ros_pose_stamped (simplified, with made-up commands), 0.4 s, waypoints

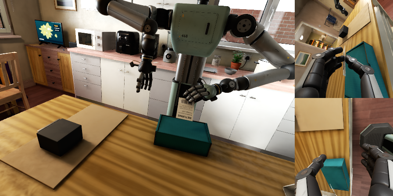R 392 -193 1001, 20 0 -98, -98 -1 -20, 93, tips 0 -57 145, 23 55 147, 0 54 146, -23 55 147. L 410 60 1007, 62 -73 -27, -47 -7 -88, 0, tips 0 10 145, 23 -12 147, 0 -4 144, -23 -11 146. Base. Camera 1123 84 1313, -86 -28 -43, -35 93 9
right_pose: {position: {x: 0.3918, y: -0.1926, z: 1.0006}, orientation: {x: -0.706, y: 0.701, z: -0.073, w: 0.073}}
right_gripper: {position: 0.0932}
right_thumb: {thumb_x: 0.0000, thumb_y: -0.0566, thumb_z: 0.1449}
right_index: {index_x: 0.0230, index_y: 0.0550, index_z: 0.1470}
right_middle: {middle_x: 0.0000, middle_y: 0.0544, middle_z: 0.1465}
right_ring: {ring_x: -0.0230, ring_y: 0.0546, ring_z: 0.1466}
left_pose: {position: {x: 0.4102, y: 0.0602, z: 1.0070}, orientation: {x: -0.423, y: 0.675, z: -0.598, w: 0.087}}
left_gripper: {position: 0.0000}
left_thumb: {thumb_x: 0.0000, thumb_y: 0.0095, thumb_z: 0.1449}
left_index: {index_x: 0.0230, index_y: -0.0117, index_z: 0.1466}
left_middle: {middle_x: 0.0000, middle_y: -0.0040, middle_z: 0.1437}
left_ring: {ring_x: -0.0230, ring_y: -0.0114, ring_z: 0.1463}
base: {forward: 0.0000, left: 0.0000, turn_left: 0.000}

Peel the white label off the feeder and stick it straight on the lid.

right_pose: {position: {x: 0.3922, y: -0.1943, z: 1.0000}, orientation: {x: -0.705, y: 0.701, z: -0.071, w: 0.074}}
right_gripper: {position: 0.0935}
right_thumb: {thumb_x: 0.0000, thumb_y: -0.0560, thumb_z: 0.1448}
right_index: {index_x: 0.0230, index_y: 0.0554, index_z: 0.1470}
right_middle: {middle_x: 0.0000, middle_y: 0.0547, middle_z: 0.1464}
right_ring: {ring_x: -0.0230, ring_y: 0.0555, ring_z: 0.1465}
left_pose: {position: {x: 0.4106, y: 0.0584, z: 1.0069}, orientation: {x: -0.422, y: 0.675, z: -0.598, w: 0.087}}
left_thumb: {thumb_x: 0.0000, thumb_y: 0.0030, thumb_z: 0.1424}
left_index: {index_x: 0.0230, index_y: -0.0116, index_z: 0.1466}
left_middle: {middle_x: 0.0000, middle_y: 0.0068, middle_z: 0.1383}
left_ring: {ring_x: -0.0230, ring_y: -0.0113, ring_z: 0.1463}
base: {forward: -0.0026, left: 0.0528, turn_left: 0.001}
